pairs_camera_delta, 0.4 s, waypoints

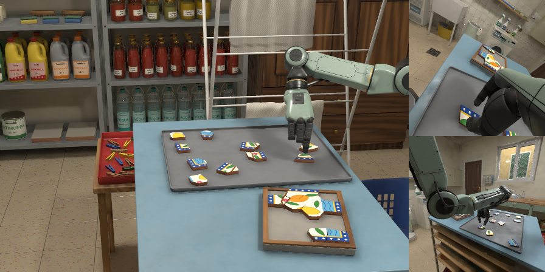R 303 25 1737, 8 92 38, -12 39 -91, 14, tips 20 33 149, 20 80 150, 8 52 89, -14 48 80. Base. Camera 758, 1 -92 -39

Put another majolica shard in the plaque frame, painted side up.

position x=-1 y=+22 z=+9 rotation rx=+0.1 ry=+0.1 rz=+0.0 grip=+1 thumb thumb_x=+0 thumb_y=+0 thumb_z=+0 index index_x=+0 index_y=-2 index_z=+0 middle middle_x=+0 middle_y=+0 middle_z=-1 ring ring_x=+0 ring_y=+0 ring_z=+0
